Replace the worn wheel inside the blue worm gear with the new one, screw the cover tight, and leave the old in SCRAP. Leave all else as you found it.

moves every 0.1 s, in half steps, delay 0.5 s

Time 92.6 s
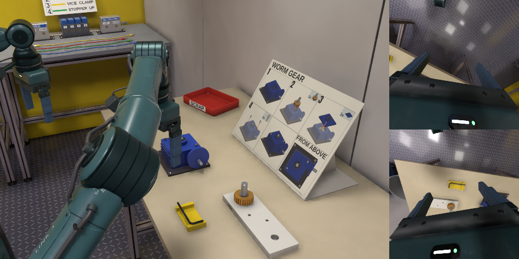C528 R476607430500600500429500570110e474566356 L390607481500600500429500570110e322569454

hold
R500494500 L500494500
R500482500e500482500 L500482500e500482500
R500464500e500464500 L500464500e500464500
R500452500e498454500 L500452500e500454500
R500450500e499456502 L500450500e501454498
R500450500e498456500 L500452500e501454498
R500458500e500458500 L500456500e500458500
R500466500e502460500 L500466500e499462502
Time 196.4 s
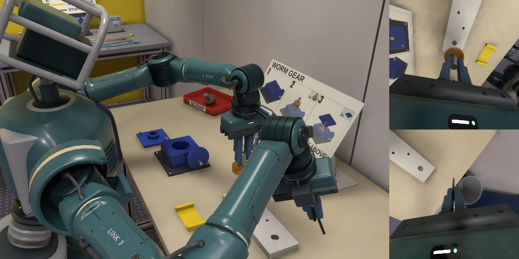C528 R556621397539590518591465478004e492597330 L524628461500600500412500452017e473586512

L434498581498494500500e436502582
L434500581498494500500e431502578
L435498583500494502500
L434498581500496502500
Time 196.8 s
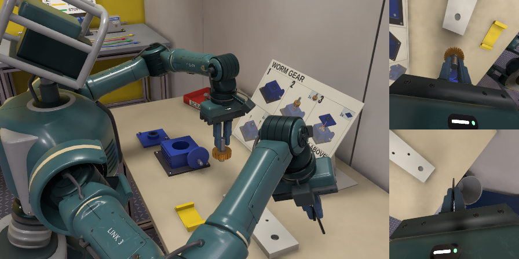C528 R556621397539590518591465478004e492597330 L513627475501600500414501449017e465585532

L436498580500496500500
L440506573500494500500
L451514560500494502500
L470532537
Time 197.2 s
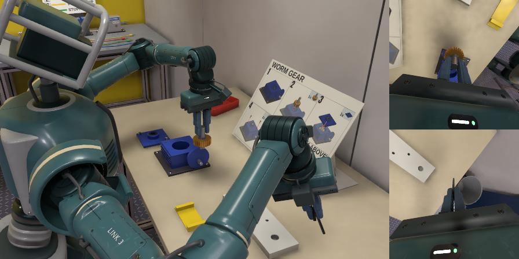C528 R556621397539590518591465478004e492597330 L497627495501600500417500445017e452586550

L487546516
L497534503
L500512500
hold
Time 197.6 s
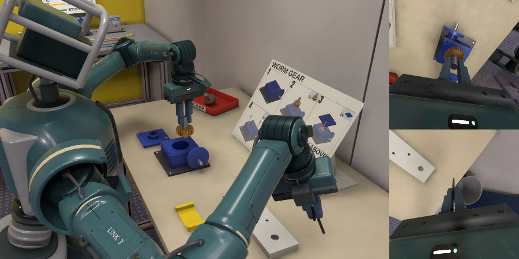C528 R555621397539590518591465478004e492597330 L485628511501600500419500442017e435589563

hold
hold
L500508500
L500520500
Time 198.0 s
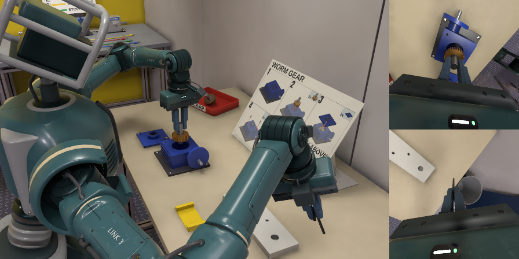C528 R556621397539590517591465478004e492597330 L482635515500600500419500441017e430594567

L500530500
L500534500
L500534500
L500530500e497508503
L500522500e497506503
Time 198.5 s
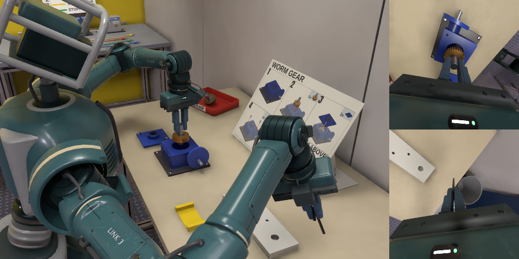C528 R555621397539590518591465478004e492597330 L482637515500600500419500441017e430594567

L500518500e500506500
L500518500e500506500
L500512500
L500506500
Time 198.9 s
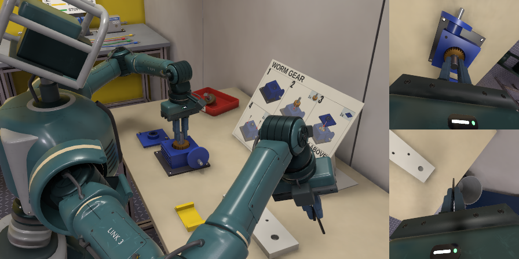C528 R556621397539590518591465478004e492597330 L482644515500600500419500441017e430598567

hold
hold
L500508500500500500514
hold
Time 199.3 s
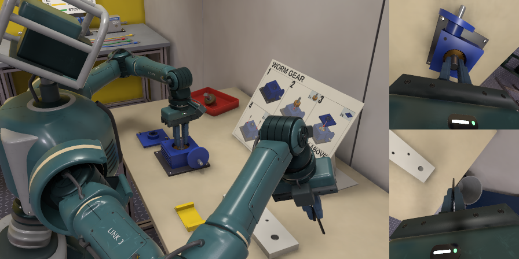C528 R555621397539590518591465478004e492597330 L482648515500600500419500441017e429599567

hold
hold
hold
hold
hold
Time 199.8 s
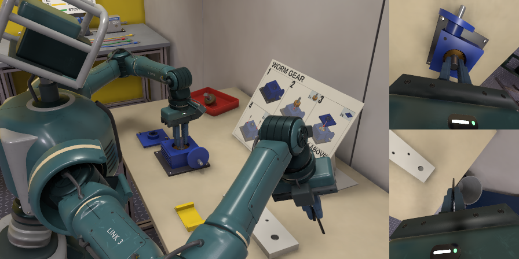C528 R555621397540590518591464478004e492597330 L482648515500600500419500441017e429599567

hold
hold
L500502500
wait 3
L499466502
L496438507500500500534
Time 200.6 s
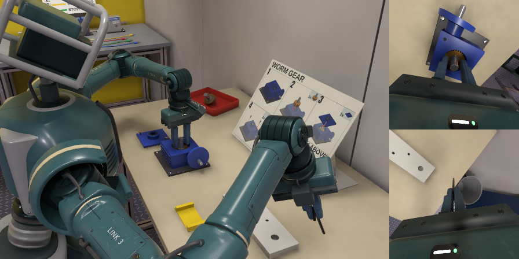C528 R555621397539590518591465478004e492597330 L482649515500600500419500441031e429599568

L477446531
L455474557
L439492576
L432498581
L431500584
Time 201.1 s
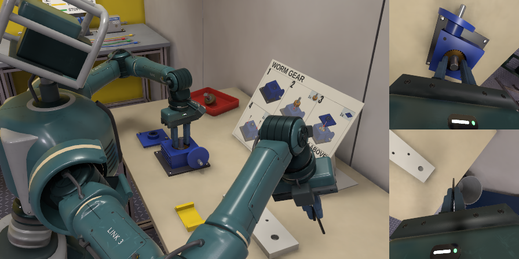C528 R555621397539590518591465478004e492597330 L482649515500600500419500441031e429599568

L434502581
L439508577
L447518565
L465544542
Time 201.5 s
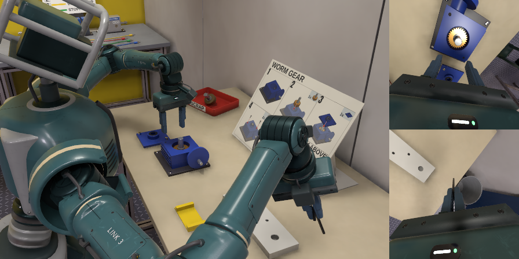C528 R555621397539590518591465478004e492597330 L474640525500600500419501441061e416597572

L484564519
L495548505
L498518500498500500500
hold
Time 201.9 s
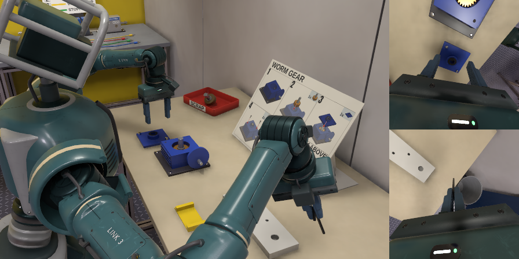C528 R555621397539590518591465478004e492597330 L461640541501600500419501441065e393600574

hold
hold
L502520500
L502538500
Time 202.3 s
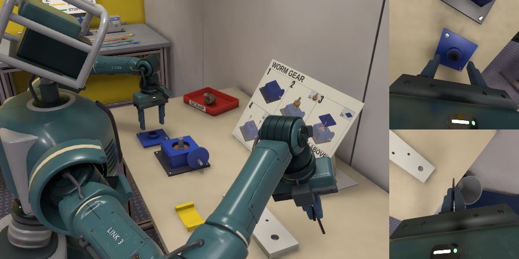C528 R555621397539590518591465478004e492597330 L455650549500600500419500441065e384603573

L501538498
L500526498
L500520500
L498520500
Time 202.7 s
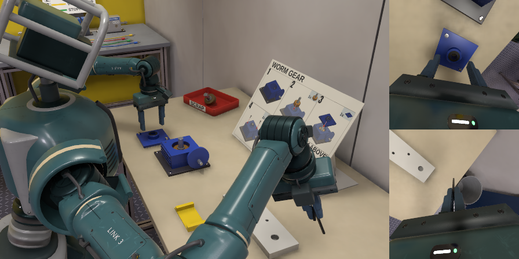C528 R555621397539590518591465478004e492597330 L455651549500600500419500441065e384603572

L500512500
hold
hold
L500500500502500500460
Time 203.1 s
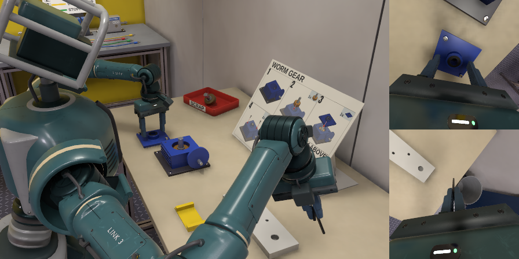C528 R555621397539590518591465478004e492597330 L456657548500600500419500441065e384605573

L500500500500500500460
L500500500500500500460
L500500500500500500460
L500500500500500500460
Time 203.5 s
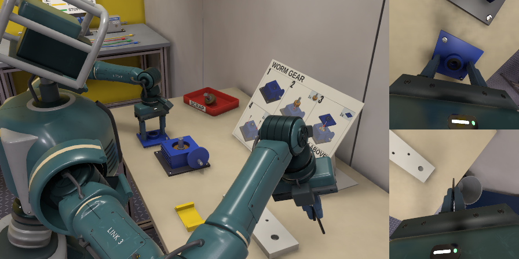C528 R555621397539590518591465478004e492597330 L455660548500600500419500441065e384605572

hold
hold
hold
L500476500
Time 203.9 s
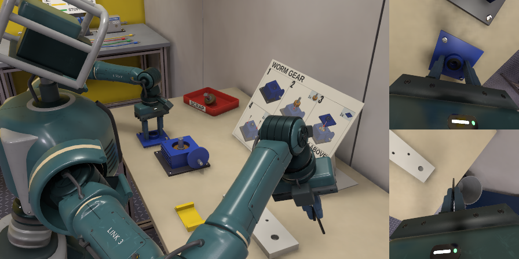C528 R555621397539590518591465478004e492597330 L456660548500600500419500441045e384605572

L500450500
L502422500
Re500500502 L502406500e511476501
L508408492
L517424479
L536452456
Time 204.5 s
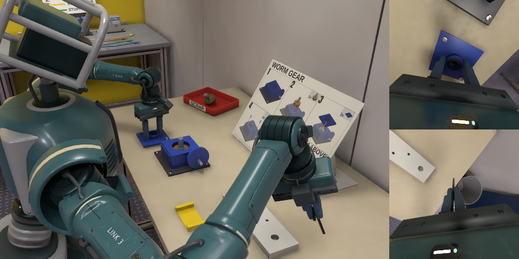C528 R556621397539590517591465478004e492597330 L455659548500600500419500441041e384605572

L555476434
L566492421
L567498417
L569500414e609476480
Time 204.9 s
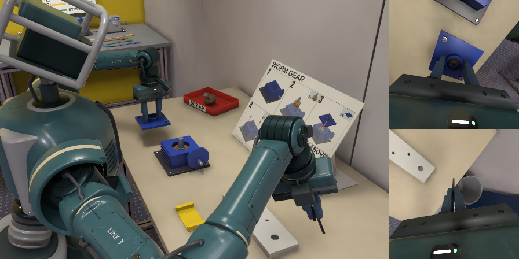C528 R555621397539590517591465478004e492597330 L456641548500600500419500441041e387601573

L566500419
L555508432
L542516448
L524512473
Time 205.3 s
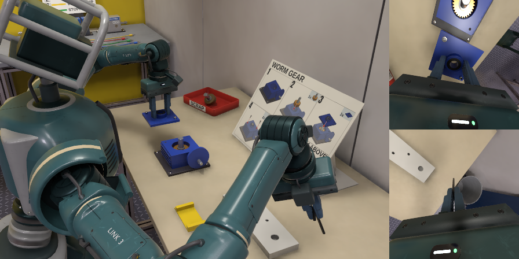C528 R556621397539590517591465478004e492597330 L466634535500600500419500441041e404597573

L508504490
hold
hold
hold
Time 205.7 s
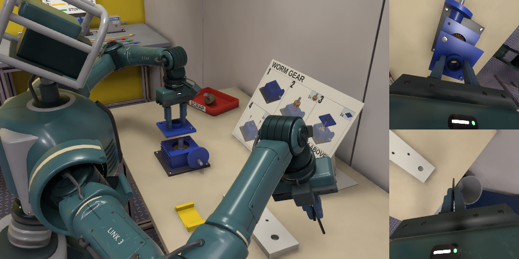C528 R556621397539590517591465478004e492597330 L480635518499600500419499441041e425594568

L498506500
L498516500
L498524500
L498526499
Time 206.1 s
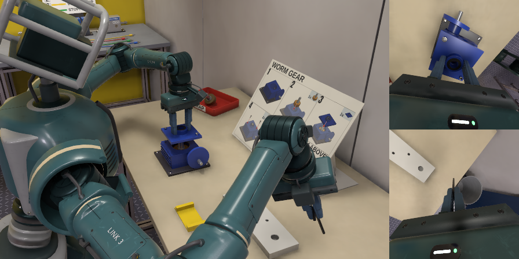C528 R555621397539590518591465478004e492597330 L483637515500600499419500441041e430594567

L498524500
L500522500
L500516500
L500512500502500500500
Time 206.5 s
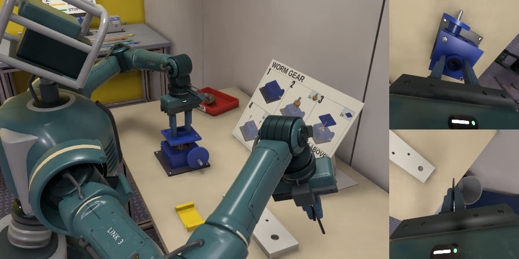C528 R555621397539590518591465478004e492597330 L482639515500600499419500441041e429595567

L500512500
L500512498
hold
hold
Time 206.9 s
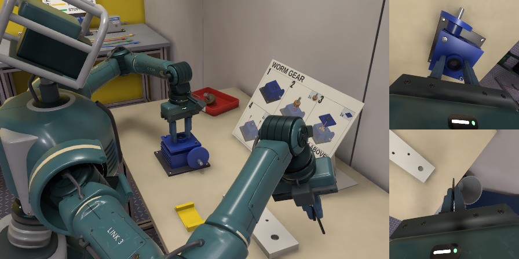C528 R555621397539590518591465478004e492597330 L482644515500600499419500441041e429598567

hold
L500506500500502500513
hold
L500504500500500500500
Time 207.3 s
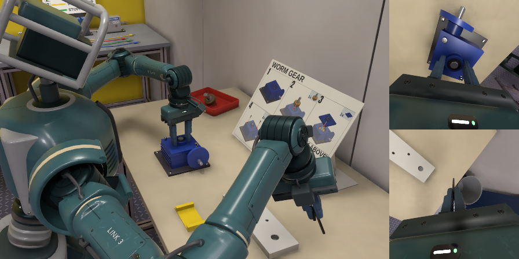C528 R555621397539590518591464478004e492597330 L482647515500600500419500441041e429599567

hold
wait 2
L500490502
L500478502500492500500
L500470500500454500500
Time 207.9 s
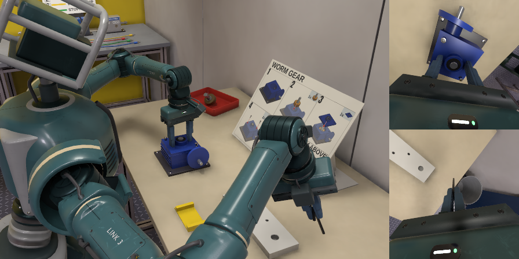C528 R555621397539590518591465478004e492597330 L482647514500600500419500442054e429599567

L500470498500414500500e500478498
L500468500500392500500e499472496
L502470500500390500463
L508476498502388500500
L517482494502388500500
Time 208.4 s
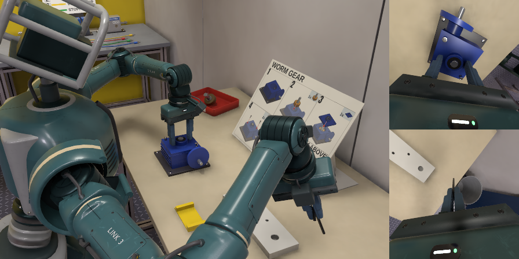C528 R556621397539590518591465478004e492597330 L482645515500600500420500440054e429598567

L528490489500390500500
L538496486500390500500e530482482
L542500485502388500500e534480479
L540504486502388500500e530482480
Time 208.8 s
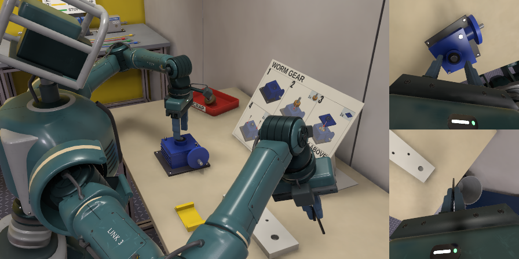C528 R555621397539590518591465478004e492597330 L482639515500600500479500402049e429593567

L529512491501388498500
L519518495501388498500
L510524498500388500500
L504526499500396500500
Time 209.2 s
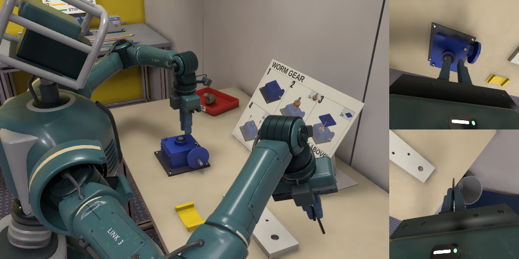C528 R555621397540590517591464478004e492597330 L488636512500600500556500417017e434590564

L500518500500434500500
L500506498500476500500
hold
hold
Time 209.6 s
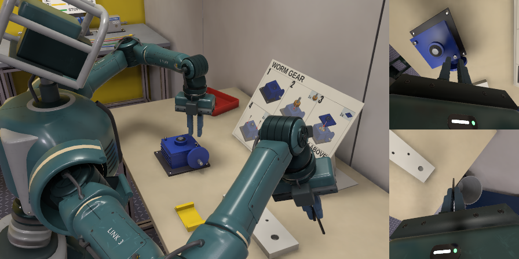C528 R555621397539590517591465478004e492597330 L494638510500600500599500486017e439587561

hold
L498510500
L498518500
L500524498
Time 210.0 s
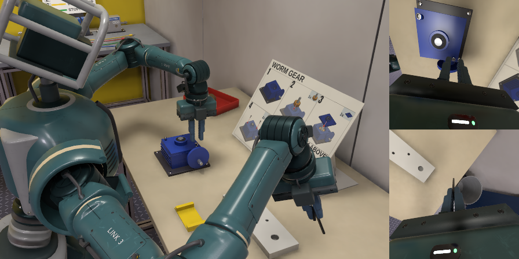C528 R555621397539590518591465478004e492597330 L495642510500600500594500534017e439588560

L500522498
L500514498
L500504500500500500483
hold
hold
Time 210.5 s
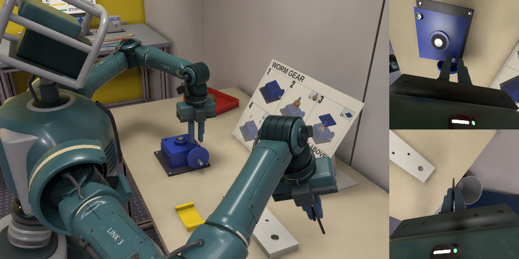C528 R555621397539590518591465478004e492597330 L495643510500600500594500535017e439589561

hold
L500500500500508500500
L500500500500550500500
L500500500500594500500e500500500
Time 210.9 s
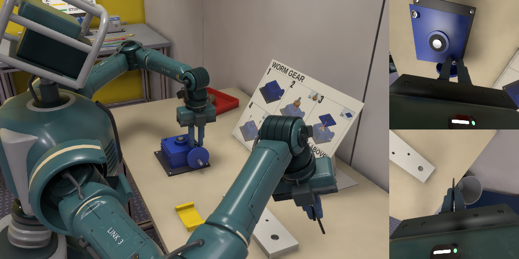C528 R555621397539590518591465478004e492597330 L495647510500600500594500535017e440590561

L500500500500616500500
L500500500498622500500
L500500500498624500500
L500500500498620500500
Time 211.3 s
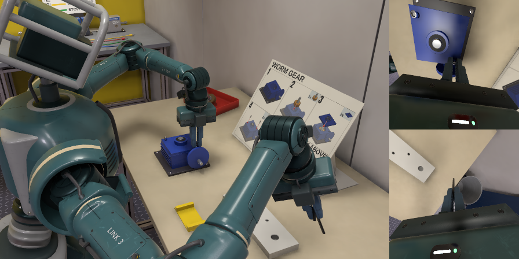C528 R555621397539590518591465478004e492597330 L495647510500600500594500534009e440590561

L500500500500622500500
L502500500500620500500
L502500500498622500500e500504500
L502500500498622500500
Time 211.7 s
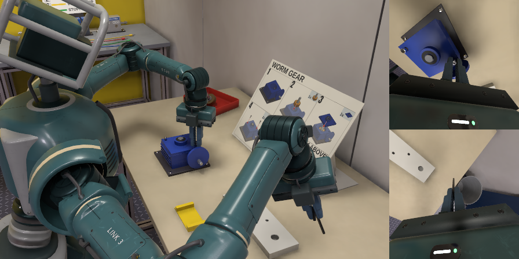C528 R555621397539590518591465478004e492597330 L495647510500600500590500457009e440591561

L502500500498622500500
L501500498498622500500
L501500498498624500500
L501502498498622500500e502506500
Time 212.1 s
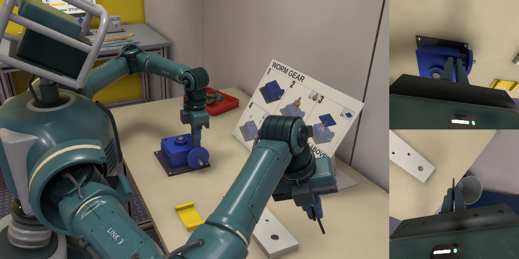C528 R555621397539590518591465478004e492597330 L494647510500600500523500403009e440594561

L501502498498622500500
L501502498498622500500
L500502498499622502500
L499502496499620502500e502504500
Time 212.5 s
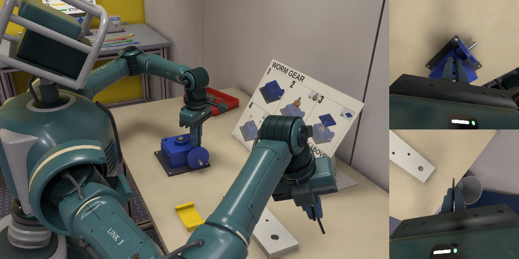C528 R555621397539590518591465478004e492597330 L494647510500600500438500421009e440596561

L499502496499622502500
L499502496499622502500
L499502496499622502500
L500502498499622502500
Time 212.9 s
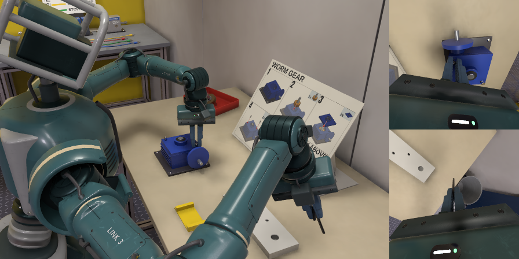C528 R555621397540590518591464478004e492597330 L495647510500600500400500500009e440597562

L500502498499622502500e500500500
L500502498499614502500
L498502499498572500500
hold
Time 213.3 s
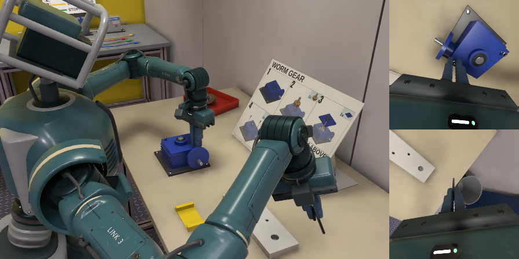C528 R555621397539590517591465478004e492597330 L495647510500600501437500578009e441598562

hold
L498502499500500502500
hold
L498502499500492500510
